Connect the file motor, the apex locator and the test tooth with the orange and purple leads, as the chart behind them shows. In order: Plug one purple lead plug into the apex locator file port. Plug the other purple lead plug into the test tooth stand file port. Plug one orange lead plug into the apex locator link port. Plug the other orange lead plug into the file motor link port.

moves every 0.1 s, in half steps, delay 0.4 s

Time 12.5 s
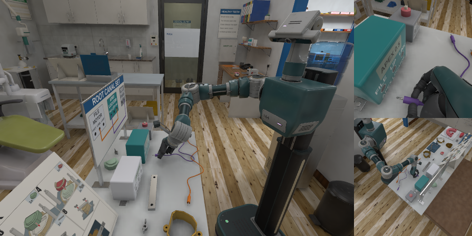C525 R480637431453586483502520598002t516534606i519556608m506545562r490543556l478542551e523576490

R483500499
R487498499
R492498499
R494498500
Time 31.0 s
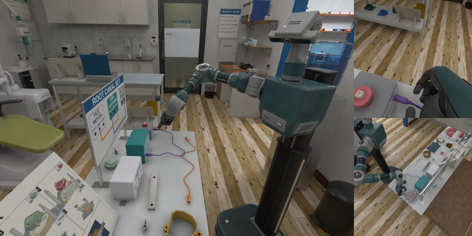C525 R478630494452587487508520598014t517527607i517567608m507543574r490540566l479540559e545557535

R548502474506538496500
R548504474505540498500e471502460
R548506474506540496500e472494458
R548506474506538496500e476492460
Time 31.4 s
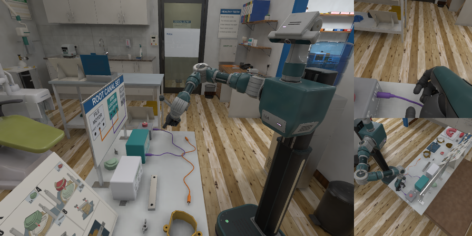C525 R487628490451587503532515593014t517527607i517567608m507543574r490540566l479540559e540556529

R548508474504538495500e478486460
R548510474504538495500e479488461
R545514475504538495500
R545516475505538493500
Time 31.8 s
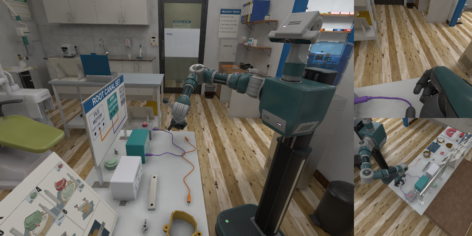C525 R497629485456588520558510581014t517527607i517567608m507543574r490540566l479540559e534556521

R546516478503538493500
R544516477502536494500
R536516480502532496500
R530512484502524496500
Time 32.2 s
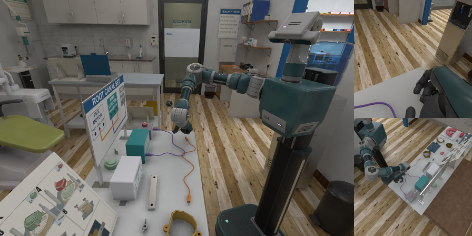C525 R507631481467588534578506562014t517527607i517567608m507543574r490540566l479540559e529555513

R516506492501514498500
hold
hold
hold
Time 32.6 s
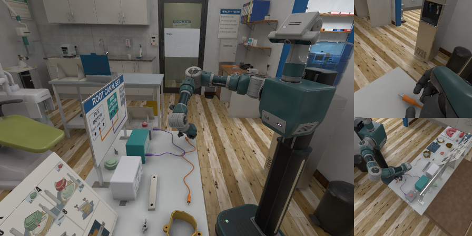C525 R516635477481588543592501539014t517527607i517567608m507543574r490540566l479540559e528559510

R503510508500502500500
R503524519
R502532520500504500500
R502530516
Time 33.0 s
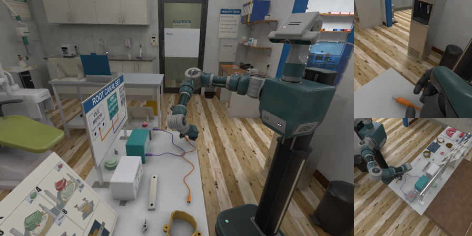C525 R518636476484588545594500533014t517527607i517567608m507543574r490540566l479540559e528560509

R503528508500502500500
R503522503
R504516500
R503510499
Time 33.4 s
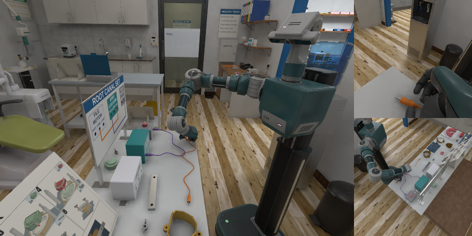C525 R518640479485588545595500532014t517527607i517567608m507543574r490540566l479540559e528562511

hold
hold
hold
Rt499505500i500495500
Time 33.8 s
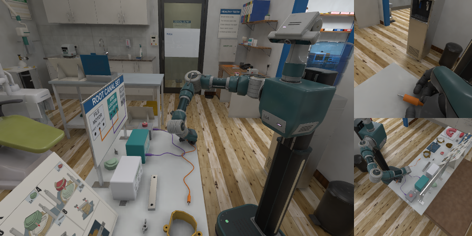C525 R518645480485588545595500531014t518527606i517567608m507543574r490540566l479540559e528565511

hold
hold
Ri500496501
Ri500496501
Rt499502501i500496501
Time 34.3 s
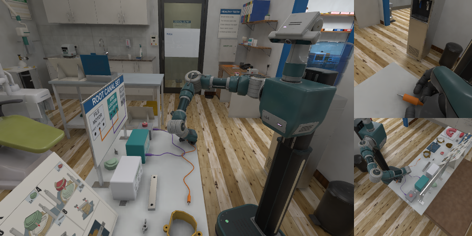C525 R518645480485588545595500531013t518527606i517566607m507543574r490540566l479540559e528565511

Rt499503501i500496501
Rt499504501i500496501
Ri500495500
Rt499501499i500498499
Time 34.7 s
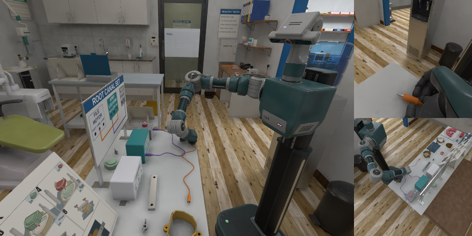C525 R518645480485588545595500531006t518531606i518561607m507543574r490540566l479540559e528565511

Rt500506496i501494496m500500497r500500498l500500498
Rt500510494i502490494r500500497
R503502499t500511495m500500497l500500497
R503494499t501511495i502489495m500500497r500500497
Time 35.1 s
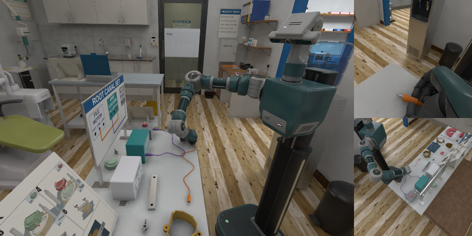C525 R518645480485588545595500531002t518534607i518557608m507543574r490540566l479540559e528565511

R504486500m500500497r500500497l501500498
R504476500t501510496i502491496m500500497r500500497l501501498
R503470497500498500500t500506497i501494497m500500497r500500497l500501498
R499466493499492502500t500505498i501495498m500500497l500500498
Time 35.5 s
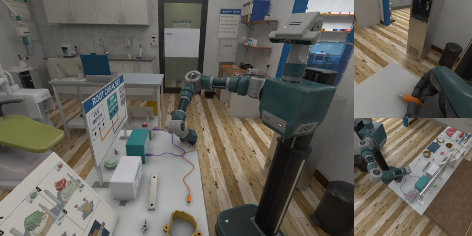C525 R518645480486588545595500531000t518535605i519556607m507544571r490540563l479540557e528565511

R490466487498484504500m500500497r500501497l500500498
R480466481498476504500i501495497m500500497l500501498
R471470475498468504500
R466474473498464506500m500501498r499501499l500501499
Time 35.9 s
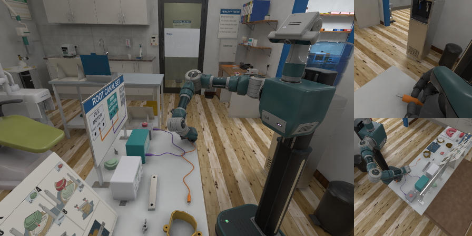C525 R519641480485588545595500531000t518535606i519556608m507544568r491540560l479541554e529563512

R465478475498462506500e492478482
R465480475496462505500e493476480
R465484475496462505500r500502499
R463488474495460507500
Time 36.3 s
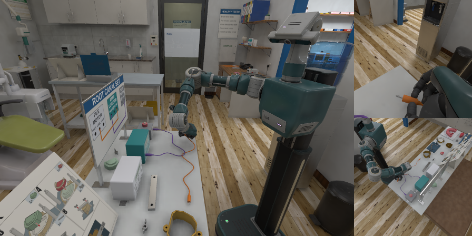C525 R514634476476589540588503547001t518534606i519556608m507544564r491541557l479541552e528559510

R462494476496460505500
R462498476494462504500
R462502476494462504500
R463506474494462504500
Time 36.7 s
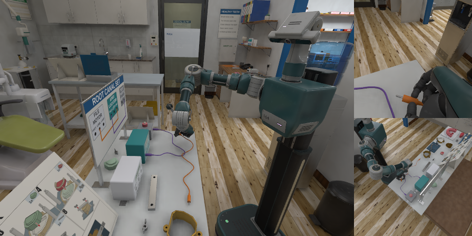C525 R506630471463588529572507569001t518534606i519556608m507545563r490542556l478542551e526554506

R463512474494462504500
R462516476494462504500t501506497i501494497
R464518476495462502500
R464520476493462501500t501507497i501493496
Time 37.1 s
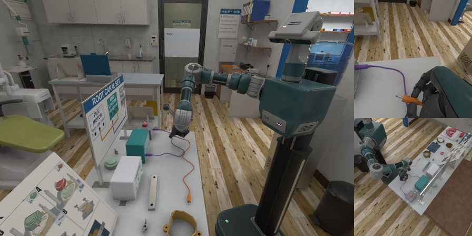C525 R497630465454588513549512586001t518534606i519556608m507545563r490543556l478542551e526553504

R465520479493466501500t501508496i501492495
R472518484495472502500t502510496i502491495
R483512489497482501500t502511494i502490494
R494504493497492501500t502512494i502489493
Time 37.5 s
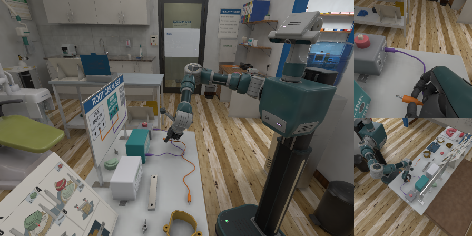C525 R488633459451587496523517596001t518534606i519556608m507545563r490543556l478542551e526553504

Rt501508496i501492495
Rt501504498i501495497
hold
R496498500
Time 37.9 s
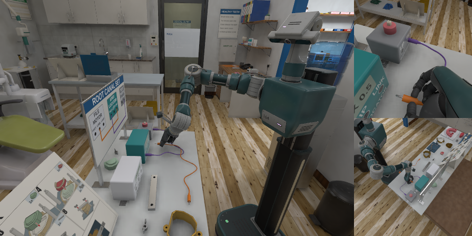C525 R482637455453587483503520598001t518535606i520556608m507545563r490543556l478542551e526554505

R484500502
R475500503
R473500502501502498500
R478498500
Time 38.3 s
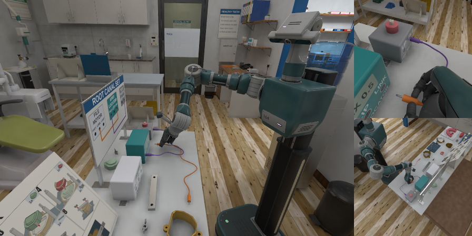C525 R481637455453586482502521598001t519534606i519556608m507545563r490543556l478542551e526554505

R484498498500500500500
R490498498
R494498500
R496498500
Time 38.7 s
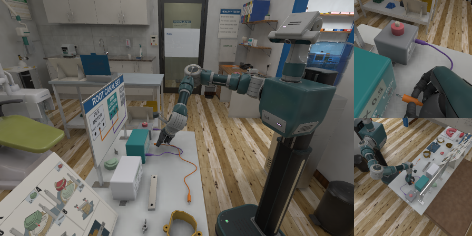C525 R476638456453587483502521598001t519534606i519556607m507545563r490543556l478542551e526555505

hold
hold
R501500498t500506497i501494497
Rt500508496i501493496
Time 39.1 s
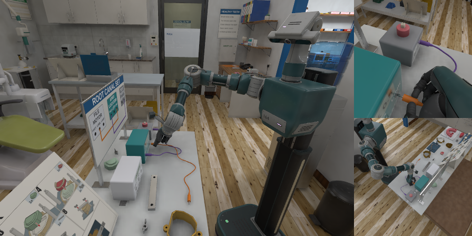C525 R473637456453587483503521598001t519534606i519556607m507545563r490543556l478542551e526555504

Rt501513494i502488493m500500501r500500501
Rt502519489i504483488
R499498497t503520488i504480486
R495494496i502479484m500500499r499500499
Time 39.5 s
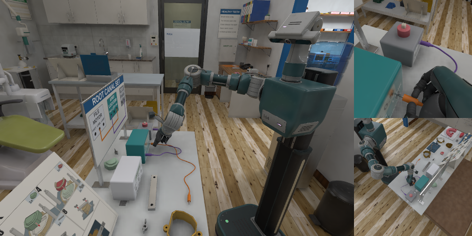C525 R473637456453587482503521598001t519534606i519556607m507545563r490543556l478542551e526555504

R494496498t503518489i503482487
R490496498t504520488i505480486
R486496496i505480485
R487496495
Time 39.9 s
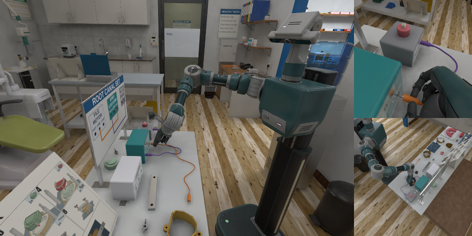C525 R473638456453587482503521598000t518536606i519557608m507545564r490543557l478542551e526555504

R484494496
R480496496
R480496496
R481496494
